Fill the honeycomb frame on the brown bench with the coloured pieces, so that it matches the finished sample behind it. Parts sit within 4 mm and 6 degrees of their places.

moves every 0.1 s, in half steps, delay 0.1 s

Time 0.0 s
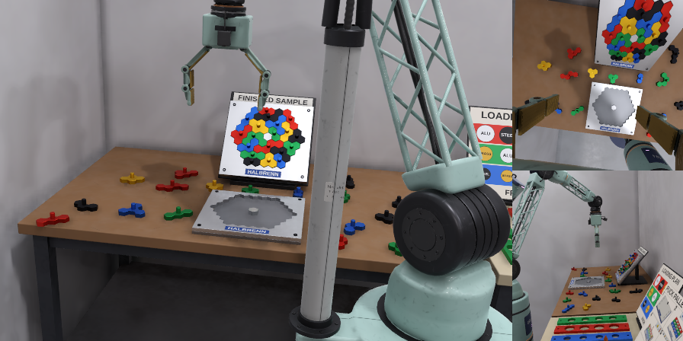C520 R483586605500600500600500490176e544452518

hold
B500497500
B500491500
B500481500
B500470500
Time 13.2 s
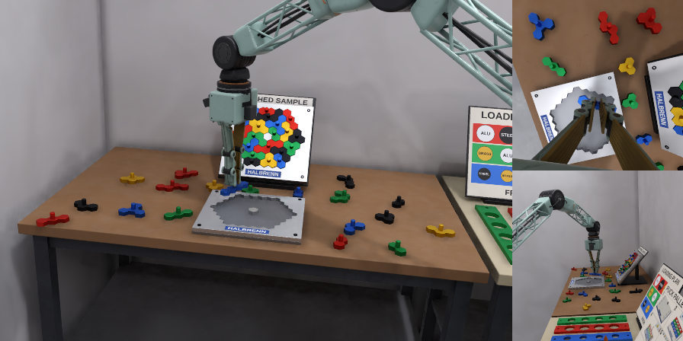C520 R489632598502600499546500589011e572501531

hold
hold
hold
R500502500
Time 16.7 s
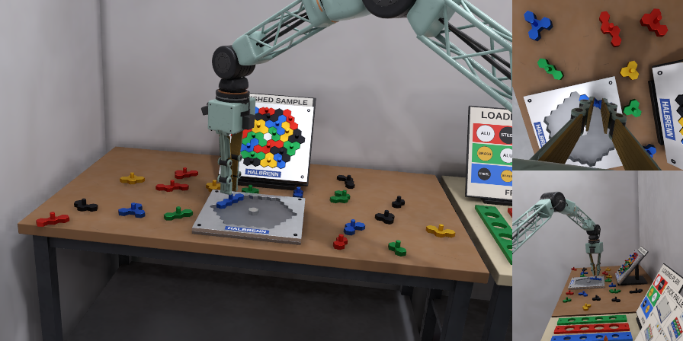C520 R488637599500600500545500590019e571503532

R533474474
R554482460
R574490446
R588496435499502498500
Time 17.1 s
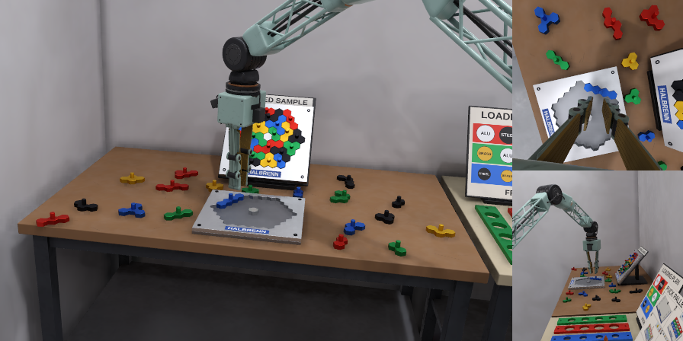C520 R496632593499600501545500590026e577493528

R599498425
R606498421497502497500
R610498421
R610498421
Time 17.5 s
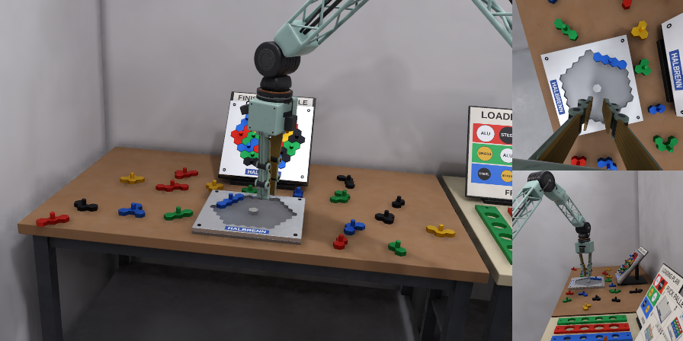C520 R516632578498600502546499589026e588475520

R608500420496502495500
R608498420
R603498424496502495500
R594500431
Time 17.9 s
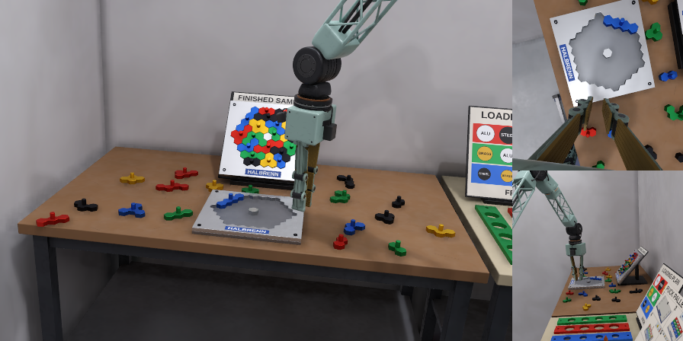C520 R539632561498600502546499589026e600461511

R578504443
R561506455
R539508473496502495500
R523510486
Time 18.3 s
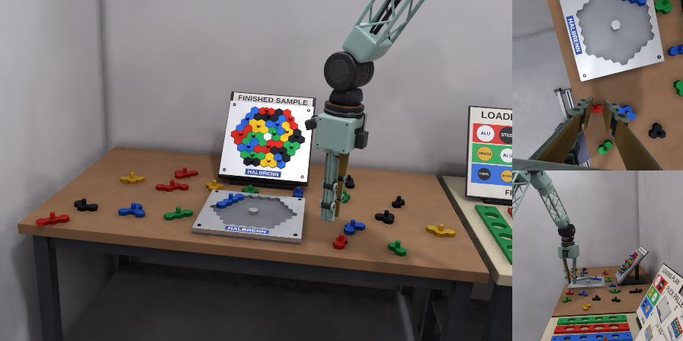C520 R554632550499600501547499588026e609453505

R507508495
hold
hold
hold
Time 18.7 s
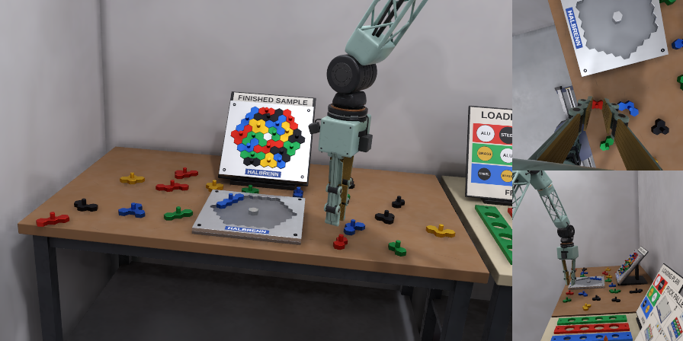C520 R555634549500600500548500588026e609453505

R506514498
R511526496
R514532493
R513528493
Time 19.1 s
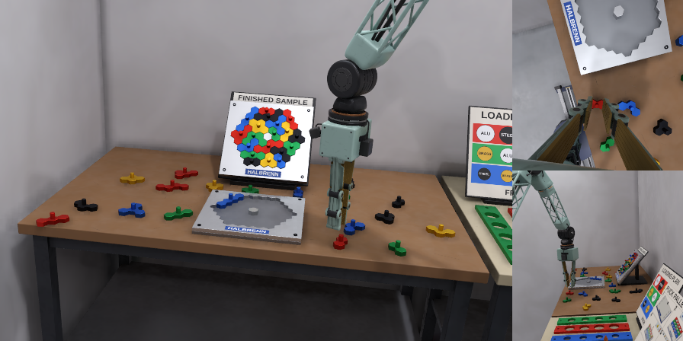C520 R557637548500600500548500588026e608454506

R509526495
R504526499
R502522499
R500516500
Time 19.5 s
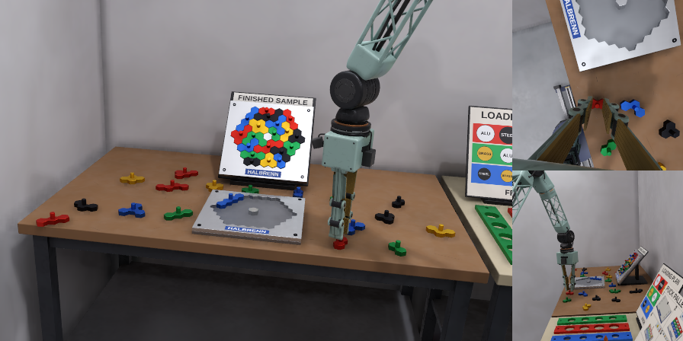C520 R558642547500600500548500588026e605456508

R500508500
hold
R500500500
R500500500500500500474
hold
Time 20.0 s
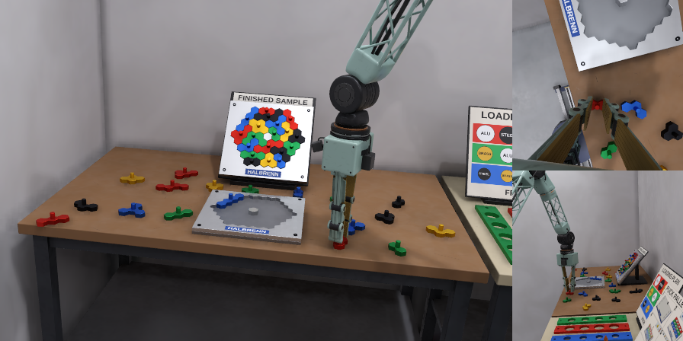C520 R558644548500600500548500588026e604458509

hold
hold
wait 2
R500482500
R500462500
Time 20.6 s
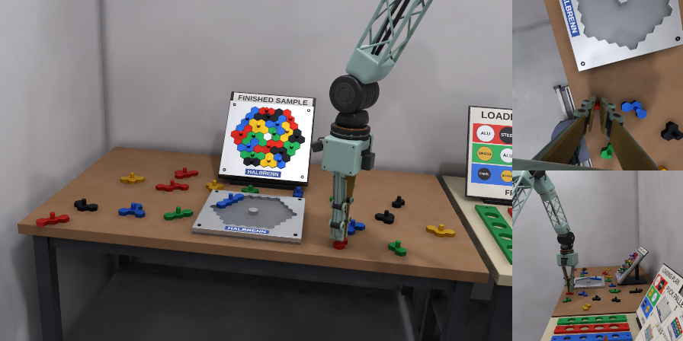C520 R558644548500600500548500588011e604458509

R495448504500504500500
R488450513500508500500
R473458531497518499500
R459466546498528501500
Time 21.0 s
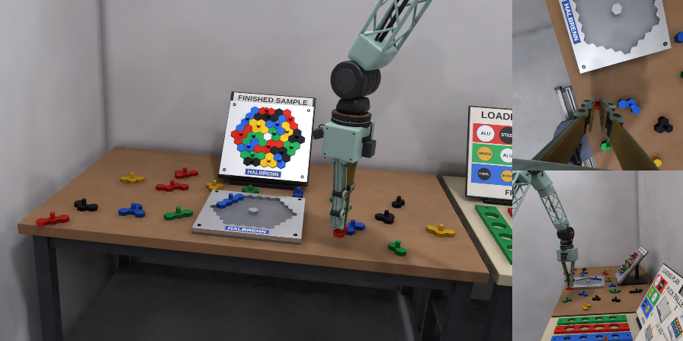C520 R557635549500600501550500587011e609453506

R442482565500538500500
R429492576502546499500
R418502588502554499500
R415504591503558501500
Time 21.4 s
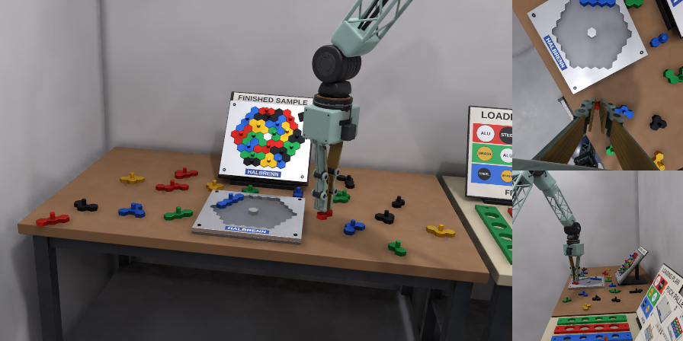C520 R547630560501600499570500571011e605457510

R415502596503558503500
R415502596506558504500
R413502596506558504500
R414504594506558504500
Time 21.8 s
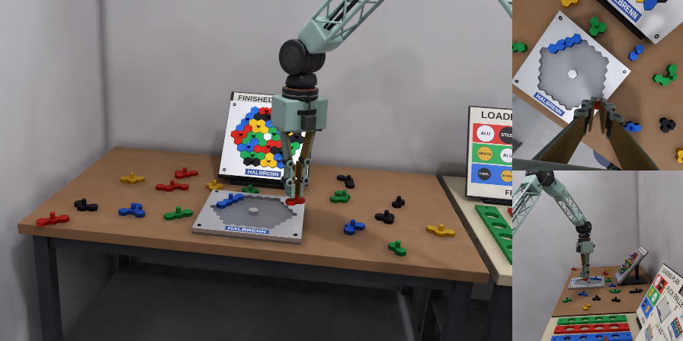C520 R529630579502600498593499537011e596470521

R419504590504554505500
R425504581504550505500
R435510569506542504500
R449518554505532502500
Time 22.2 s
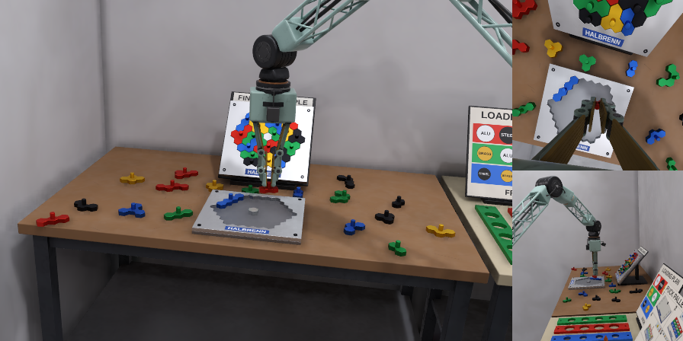C520 R513630597502600498600498499011e587485531

R468520535505522502500
R483516519503512503500
R492508507
hold
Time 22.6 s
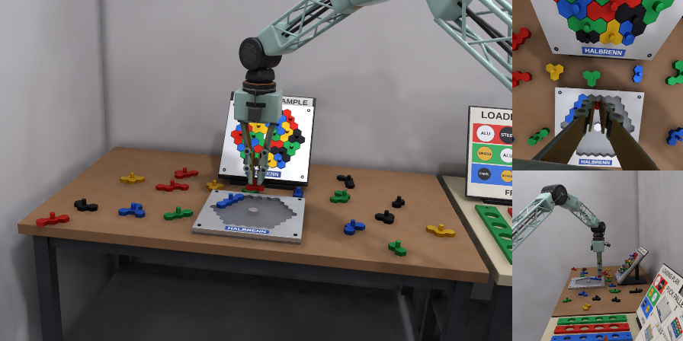C520 R506633605501600499598498482011e582494536

hold
hold
R500502500500502500500
R500504500500506500500
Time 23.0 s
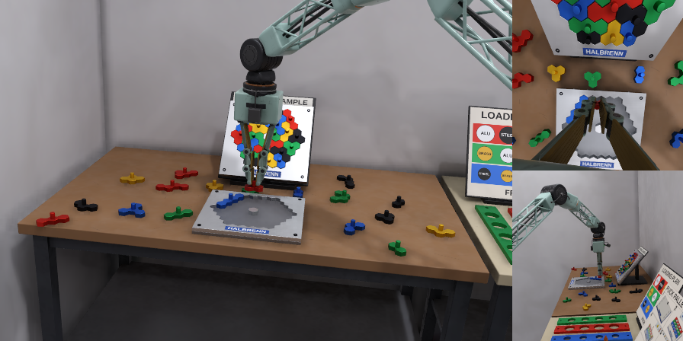C520 R505634606500600500598500481011e582493536

R501508502500508500500
R500510500
R500512500
R500512500
